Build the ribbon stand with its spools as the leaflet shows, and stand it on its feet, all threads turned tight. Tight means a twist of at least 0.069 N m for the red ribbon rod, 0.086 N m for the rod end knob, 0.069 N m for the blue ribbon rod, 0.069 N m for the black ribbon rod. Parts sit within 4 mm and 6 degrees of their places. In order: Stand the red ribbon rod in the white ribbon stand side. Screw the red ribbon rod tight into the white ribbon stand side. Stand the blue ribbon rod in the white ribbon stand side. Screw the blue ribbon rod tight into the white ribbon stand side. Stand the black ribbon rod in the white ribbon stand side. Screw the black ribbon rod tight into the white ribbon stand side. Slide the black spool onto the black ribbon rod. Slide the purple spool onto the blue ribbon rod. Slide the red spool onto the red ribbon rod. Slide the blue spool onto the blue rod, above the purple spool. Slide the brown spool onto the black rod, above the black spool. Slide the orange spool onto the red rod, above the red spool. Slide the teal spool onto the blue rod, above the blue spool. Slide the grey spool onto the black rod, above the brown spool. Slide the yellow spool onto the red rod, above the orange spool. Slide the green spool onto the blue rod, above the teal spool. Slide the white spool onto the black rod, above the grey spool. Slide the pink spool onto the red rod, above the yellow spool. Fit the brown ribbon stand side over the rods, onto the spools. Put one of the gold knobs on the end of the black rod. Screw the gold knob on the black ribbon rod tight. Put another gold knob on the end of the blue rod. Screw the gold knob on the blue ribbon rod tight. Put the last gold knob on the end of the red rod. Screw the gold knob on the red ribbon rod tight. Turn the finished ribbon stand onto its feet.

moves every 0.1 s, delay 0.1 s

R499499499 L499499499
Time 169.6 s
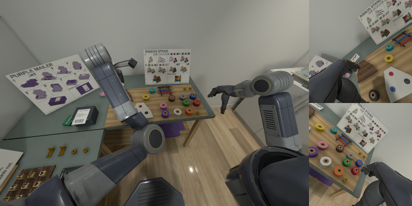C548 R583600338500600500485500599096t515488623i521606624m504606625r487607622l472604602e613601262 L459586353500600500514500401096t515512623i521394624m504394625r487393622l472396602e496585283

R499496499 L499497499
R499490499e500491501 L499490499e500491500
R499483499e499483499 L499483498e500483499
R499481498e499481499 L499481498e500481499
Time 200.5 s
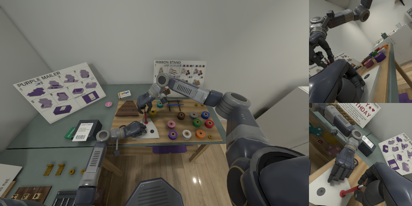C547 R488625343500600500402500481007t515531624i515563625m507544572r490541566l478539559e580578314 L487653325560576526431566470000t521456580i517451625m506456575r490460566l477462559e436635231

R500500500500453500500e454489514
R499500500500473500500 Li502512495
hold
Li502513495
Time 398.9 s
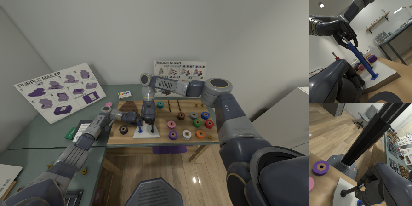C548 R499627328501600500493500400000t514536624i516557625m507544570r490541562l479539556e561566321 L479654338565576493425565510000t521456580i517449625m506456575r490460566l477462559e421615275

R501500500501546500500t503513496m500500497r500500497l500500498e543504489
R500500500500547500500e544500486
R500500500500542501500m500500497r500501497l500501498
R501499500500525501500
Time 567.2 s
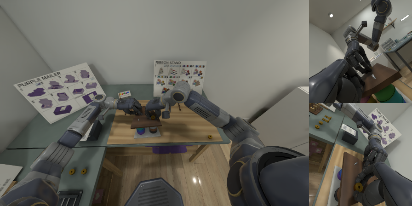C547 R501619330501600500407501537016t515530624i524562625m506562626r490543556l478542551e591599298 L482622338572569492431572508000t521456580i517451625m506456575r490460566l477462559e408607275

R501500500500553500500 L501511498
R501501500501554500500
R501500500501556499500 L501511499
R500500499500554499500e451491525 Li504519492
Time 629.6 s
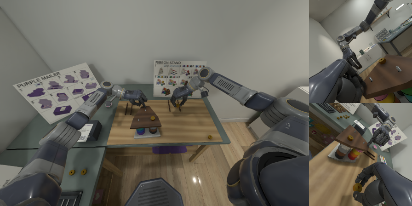C548 R537622354501600500400501497017t515529625i524562626m507561625r490542557l478541551e607568296 L487620352557582492419558509000t521456580i518453624m506456575r490460566l477462559e414594289

R447485473499465500500e459496533
R447485473499465500500e452494533
R447485474499465500500e449492529
R447486473500465500500e442491527
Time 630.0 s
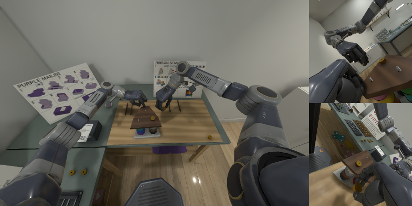C548 R516616345501600500412501452017t515529625i524562626m507561625r490542557l478541551e590566310 L487621352557582492419558509000t521456580i518453624m506456575r490460566l477462559e415594289

R447486473500465500500e437491522
R448486474500466500500e433491516
R455494477499470500500e437496509
R465503481500477500500
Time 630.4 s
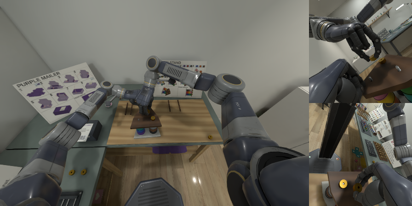C548 R490609332501600500456501410017t515529625i524562626m507561625r490542557l478541551e564561320 L487620352557582492419558509000t521456580i518453624m506456575r490460566l477462559e415594289

R480514488500487500500
R494518495500495501500
R501512499
R502504500
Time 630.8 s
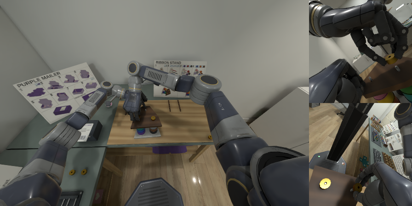C548 R480614327500600500478500403017t515529625i524562626m507561625r490542556l478541551e550564321 L487620352557582492419558509000t521456580i518453624m506456575r490460566l477462559e415594289

hold
hold
hold
hold
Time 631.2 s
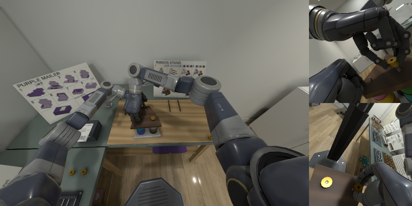C548 R480615327500600500477500403017t515529625i524562626m507561625r490542556l478541551e550564321 L487620352557582492419558509000t521456580i518453624m506456575r490460566l477462559e415594289

R502500499
hold
hold
hold
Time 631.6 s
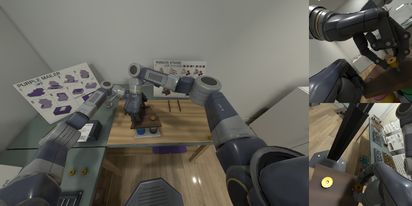C548 R480615327500600500477500403017t515529625i524562626m507561625r490542556l478541551e550565321 L487620352557582492419558509000t521456580i518453624m506456575r490460566l477462559e415594289

L501501499
R501499499 L501504499
L500505499
L500505499
L501507498
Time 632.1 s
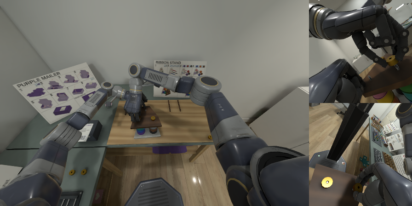C548 R480615327500600500477500403017t515529625i524562626m507561625r490542556l478541551e550565321 L487621352557582492419558509000t521456580i518452625m506456575r490460566l477462559e415594289

L501508498
L501509499
L501510499i500502499
L502510499500500502500
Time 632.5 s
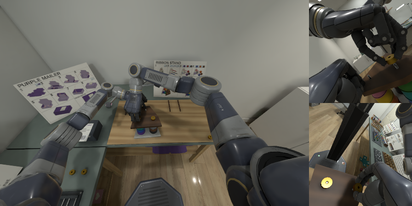C548 R480615328500600500477500403017t515529625i524562626m507561625r490542556l478541551e550565321 L487622352558581493419559509000t521456580i517450625m506456575r490460566l477462559e416595289

Li500503499
Li500502500
hold
Li500504499
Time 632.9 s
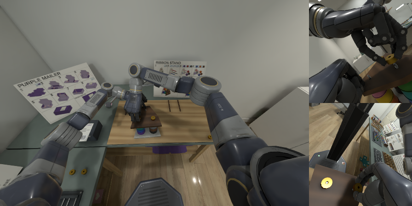C548 R480615328500600500477500403017t515529625i524562626m507561625r490542556l478541551e550565321 L487622353558581493419558510000t521456580i517450625m506456575r490460566l477462559e416595290

R501501500 Li500504499
R502505500 L503511499
R502508500 Li501507498
R501508500
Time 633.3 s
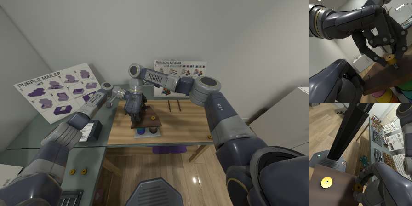C548 R480616328500600500477500403017t515529625i524562626m507561625r490542556l478541551e550565321 L487622353558581493419558510000t521456580i516448626m506456575r490460566l477462559e416595290

R501506500i498492497m499495498r500501499 Li501508497
Li501509497
Li501508497
L502512499
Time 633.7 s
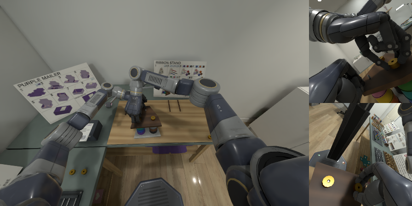C548 R480619328500600500477500403017t515529625i524561625m506561625r490543556l478541551e550567321 L487622353558581493420559510000t521456580i517451625m506456575r490460566l477462559e416595290

hold
R501501500500513499500e512500500 Li501505498
R501500500500536499500e536502499
R501500500501551500500e554503495
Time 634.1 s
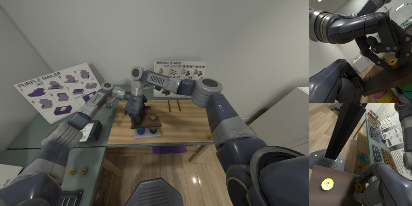C548 R481619328501600500463501407017t515529625i523561625m506561625r490543556l478541551e552567321 L487622353558581493420559510000t521456580i517452625m506456575r490460566l477462559e416595290

R501500500501556501500e557499491
R501500500500555501500
R501500500500550501500e537484490
R500500500500545501500e527466491
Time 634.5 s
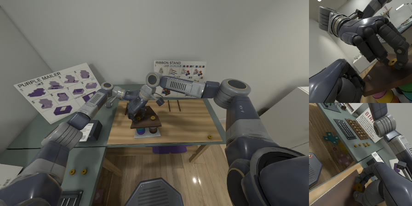C548 R480619328501600501411502455017t514529625i523561625m506561625r490543556l478541551e574566318 L487622353558581493419558510000t521456580i517452624m506456575r490460566l477462559e416595290

R501500500500539501500
R501500500500533501500 Li500504498
R500500500500530501500e496461496
R501500500500529500500
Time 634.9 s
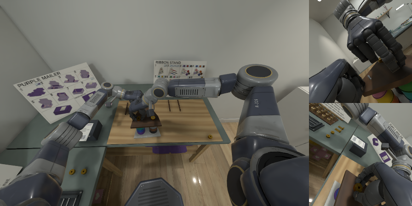C548 R480618328500600500402501519017t514529625i523562625m506561625r490543556l478541551e581551315 L487622353558581493419558510000t521456580i517452624m506456575r490460566l477462559e416595290

R501500499500529500500e490480499
R501500499500529500500e490496502 Li500503499
R500500500500530500500
R500500500500533500500 Li500503499
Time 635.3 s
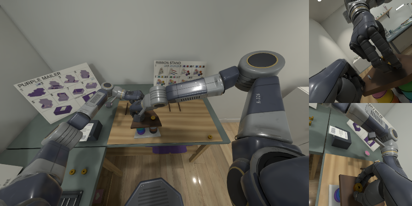C548 R480619328500600500419501559017t514530624i523562625m506561625r490543556l478541551e577541315 L487622353558581493419558510000t521456580i517451625m506456575r490460566l477462559e416595290

R500500499500540500500
R500500500500546500500e458501509
R500500500500551500500
R501500500500555499500e445508506
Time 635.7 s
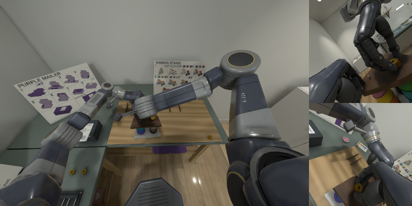C548 R480619328500600500469500595017t514529625i523562625m506561625r490543556l478541551e565542318 L487622353558581493419558510000t521456580i517451625m506456575r490460566l477462559e416595290

R501500500500556499500e444510502 Li500503498
R500500499500554499500
R501500499500536499500
R501500499 Li500502499
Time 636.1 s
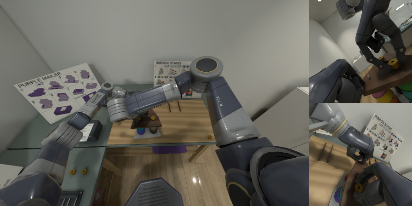C548 R480619328500600500546500589017t514530625i523562625m506561625r490543556l478541551e543547320 L487623353558581493420559510000t521456580i517450625m506456575r490460566l477462559e416595290

hold
hold
hold
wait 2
R501500500500501500500 Li500501499
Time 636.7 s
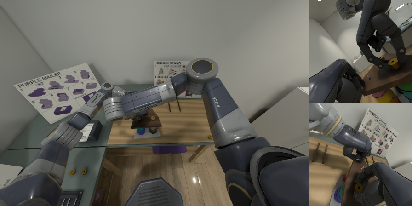C548 R480619328500600500550500587017t514530625i523562625m506561625r490543556l478541551e540548320 L487623353558581493419559510000t521456580i517450625m506456575r490460566l477462559e416595290

hold
R501500500500500500500
hold
Li500501499
R501501500t501507498i500496499m500497499
R500501500t500501500i500499500m500499500 Li500500499
R500501500500499500500t500499500i500501500m500501500
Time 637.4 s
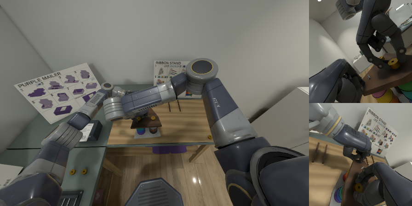C548 R480619328500600500551500586017t514529625i524562625m506561625r490543556l478541551e540548320 L487623353558581493419558510000t521456580i517450625m506456575r490460566l477462559e416595290

Rt500497500i500503500m500503500e499497499
R500502500500489500500t500496500i500504500m500504500
R500501500500467500500t500494500i500507500m500508500r500499502l500499502e527490502
R501500501499451500500t501496500i500505500m500507500r500498504
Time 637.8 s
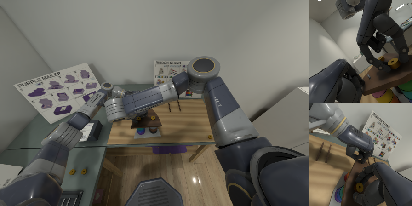C548 R480620328501600500538500593025t514526625i524565625m506565626r490543556l478541551e541547319 L487622353558581493420559510000t521456580i517449625m506456575r490460566l477462559e416595290

R502499500499445500500t501498500r500499503l500498505e553489499
R502499499500445501500t501500500m501501500r500499506e556491495
R502500500500448501500e553495492 L502512499
R502500500500452501500t500501500r500499504l501500502
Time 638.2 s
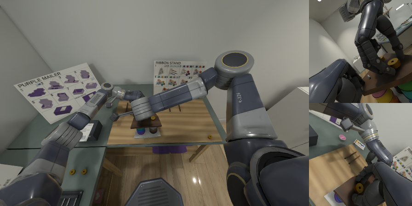C548 R480620328501600500458501591033t515523625i524570625m506571626r490541562l478539556e561542319 L487623353558581493419558510000t521456580i517449625m506456575r490460566l477462559e416595290

R501499501499460501500r500500502l501500502e530492490
R501499501499467501500r500500502e517488491
R500499501500471501500r500500502l500500502
R500500502500472501500
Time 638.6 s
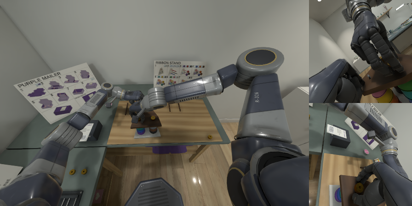C547 R480619328501600500415501553032t515524625i524570625m507571625r490540565l479539558e575539315 L487622353558581493419559510000t521456580i517449625m506456575r490460566l477462559e416595290

R500500501500471501500
R501500501500471500500e514544504
R501500500500471500500
R501500500500468500500
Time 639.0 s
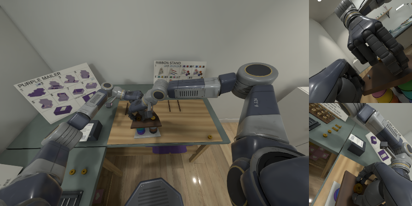C548 R480619328501600500401501513032t515524625i524570625m507571625r490540566l478539559e580549315 L487622353558581493419558510000t521456580i517449625m506456575r490460566l477462559e416595290

R501500500500462500500
R500501500500456500500e476527508
R500501501500450500500
R500500501500446500500e452508511
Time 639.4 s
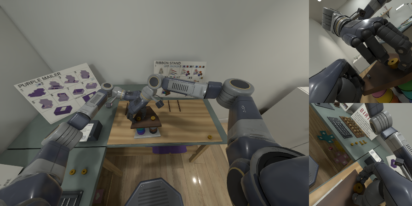C548 R480620328500600500411500454032t515524625i524570625m507571625r490540566l478539559e576565318 L487623353558581493419558510000t521456580i517449625m506456575r490460566l477462559e416595290

R500501500500444499500
R500500500501445499500e442495505
R501500500500462500500
hold
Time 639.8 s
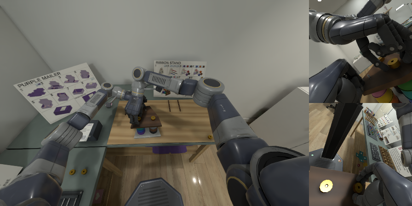C548 R480619328500600500465500406032t515524625i524570625m507571625r490540566l478539559e554567321 L487622353558581493420559510000t521456580i517449625m506456575r490460566l477462559e416595290

R502500501501497499500
hold
Rt500503500i500497500m500497500
Rt500506500i500495500m500494500
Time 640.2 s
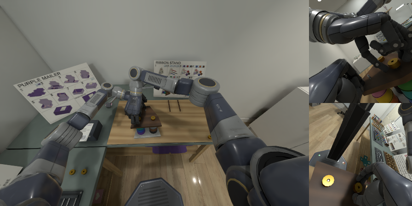C548 R480619328500600500478500402032t515524625i524570625m507571625r490540566l478539559e549566321 L487622353558581493419559510000t521456580i517449625m506456575r490460566l477462559e416595290

R501500500500501500500i500495500
Rt500505500i500495500m500494500
R501500500500501500500t500501500i500495500m500494500
Ri500494500m500494500
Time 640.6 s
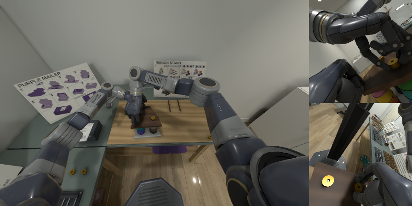C548 R480619328500600500477500403021t515528625i524564626m507564626r490540566l478539559e550566321 L487622353558581493420559510000t521456580i517449625m506456575r490460566l477462559e416595290

R501500500500501500500i500500499m500497500
Rt501508498i499498499m500498499
R502500501500503500500t501513497i499496499m499497498r500500497l501500498
R501500500501519500500t501514496i499494498m499496497
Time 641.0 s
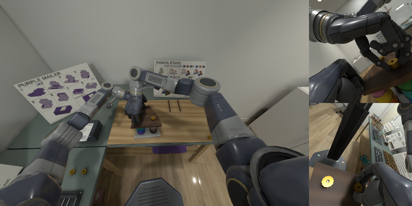C548 R480619328501600500475500403018t515529625i524563625m507561626r490540566l478539559e550566321 L487622353558581493420559510000t521456580i517449625m506456575r490460566l477462559e416595290

R501500500501540500500i499493498m499495497r500500497l501501497e542503498
R502500500500552501500t502513497i499493498m500495498r500500497e552500495 Li500502499
R502500500500555501500i498492498r500500497l501500498
R501500499500552501500t503514496m500495498r500500497l500500498e546490489
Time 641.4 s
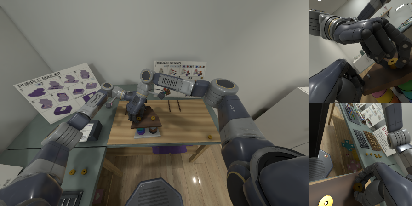C548 R480620328501600501424501435016t514530624i524563625m506561625r490540562l479540556e565567320 L487623353558581493420559510000t521456580i517449625m506456575r490460566l477462559e416595290

R500500499500548501500m500494498r500500497l500500498e533477491
R500500499500543501500l500500498e521464492
R500500499500536501500r500501497l500501498
R500500499500530500500
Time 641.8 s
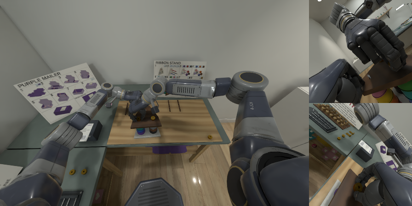C548 R480619328501600500400501499016t514530624i524562626m506560625r490540559l479540553e580557316 L487622353558581493420559510000t521456580i517449625m506456575r490460566l477462559e416595290

R500500499500528500500e491459496
R500500499501528500500r500501499l500501498e486464497
R500500499501528500500e488484500
R500500499500529500500
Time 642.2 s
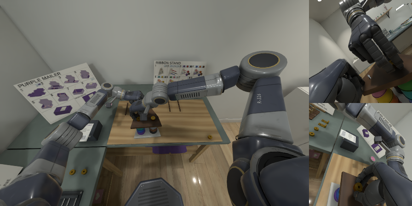C548 R480620328500600500409500541016t514530624i524562626m506561625r490541557l478541551e578541314 L487623353558581493420559510000t521456580i517449625m506456575r490460566l477462559e416595290

R500500499500529500500r499501499
R500500499501532499500
R499500499501540499500e467501509
R499500500501546500500
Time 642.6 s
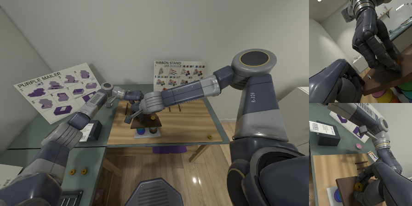C548 R480620328500600500439500579016t514531624i524563626m506561625r490542556l478542551e572540316 L487623353558581493419559510000t521456580i517449625m506456575r490460566l477462559e416595290

R499500500501551500500e448504508
R499500500500555499500
R499499500500556499500e443511501
R499499500501553499500
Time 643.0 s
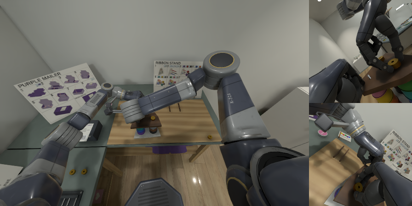C547 R480620328499600500513501599016t514531624i524563626m506561625r490542556l478542551e552543320 L487623353558581493419558510000t521456580i517449625m506456575r490460566l477462559e416595290

R499499500501533498500
R500499500500512499500
hold
hold
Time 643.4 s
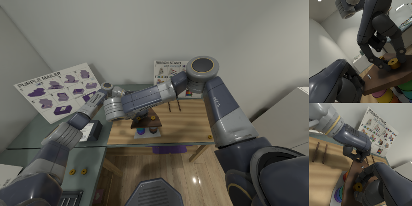C548 R481619328500600500551500586016t514531624i524563626m506561625r490542556l478542551e540546319 L487622353558581493420559510000t521456580i517449625m506456575r490460566l477462559e416595290

R500500500500499499500t503510497i499493498m500496498
Rt501503499i500498499m500498499
R501500500500499500500t500499500i500501500m500501500
R501500500500495500500t500498500i500502500m500502500e504496500
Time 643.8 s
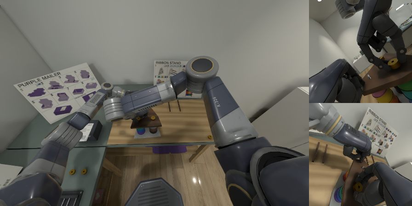C548 R481619328501600500550499586017t514530624i524563626m506561625r490542556l478542551e539546319 L487622353558581493419559510000t521456580i517449625m506456575r490460566l477462559e416595290

R501500500500476500500t500497500i499503500m500503500e519490501
R501500501499456500500t500496500i500504500m500504500e536487501
R501500500499447500500t501495500i500506500m500508500r500500503l500498504
R502500500500445500500i500504500r500499504l500499503e553490496
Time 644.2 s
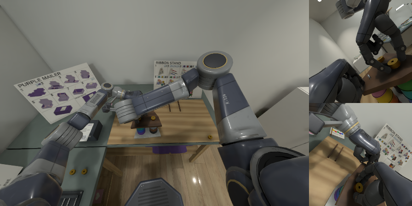C547 R480620328501600500507500600025t514526624i524567626m506565625r490542556l478542551e548543319 L487623353558581493420559510000t521456580i517449625m506456575r490460566l477462559e416595290

R502500500500446501500m500504500r500498507l501498506
R501500499499449501500r500500504l501499503e550498491
R501500500499457500500r500500504l500500502e534492490
R501499501500466500500r500500502l500500502e519489491
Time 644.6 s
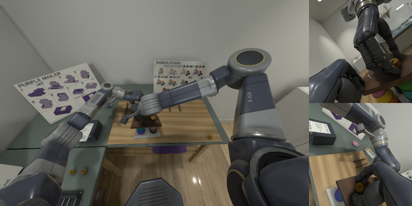C548 R480620328501600500440501580032t515523624i524570626m506571626r490541562l479539556e569540317 L487622353558581493419559510000t521456580i517449625m506456575r490460566l477462559e416595290

R500499501500471501500r500500502
R500500501499472501500r500500502 L502513499
R501500502500472501500l501500502
R501500501500472501500r500499501e515539504
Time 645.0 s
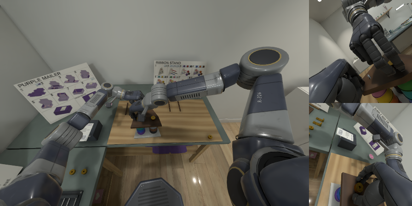C547 R480619328501600500408501538032t515523624i524570626m506571626r490541565l478539558e577538314 L487622353558581493420559510000t521456580i517449625m506456575r490460566l477462559e416595290

R501500500500472500500
R501501500500471500500
R501501500500466500500
R500500500500460500500
